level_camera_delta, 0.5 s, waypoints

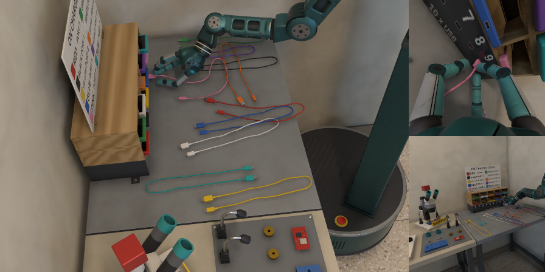R -211 1011 1070, -92 39 -8, -27 -46 84, 20, tips 0 -26 153, 7 4 153, -18 10 153. Base. Camera 1058, -5 78 62, 100 6 0

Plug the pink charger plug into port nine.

R502500500500500500490t500514500i506504500m508496500 B500500500
